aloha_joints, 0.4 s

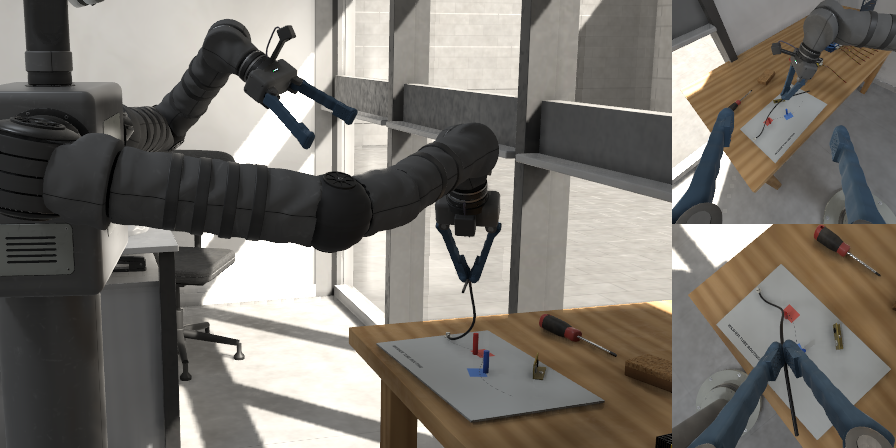R joints 79 4 -70 59 -126 88 -44, 676 105 984, 17 43 -88, 93 -37 0, 0. L joints 54 77 -17 141 -118 85 -8, 448 242 1220, 71 -42 -56, -63 -75 -23, 124. Camera 283 -1341 1363, 11 97 -20, 99 -11 0
[0.944, 1.346, -0.294, 2.467, -2.064, 1.477, -0.143, 1.00, 1.380, 0.076, -1.225, 1.026, -2.206, 1.528, -0.763, 0.00]

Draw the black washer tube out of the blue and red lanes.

[0.943, 1.347, -0.293, 2.467, -2.063, 1.476, -0.143, 1.00, 1.397, 0.050, -1.213, 1.108, -2.288, 1.570, -0.596, 0.00]
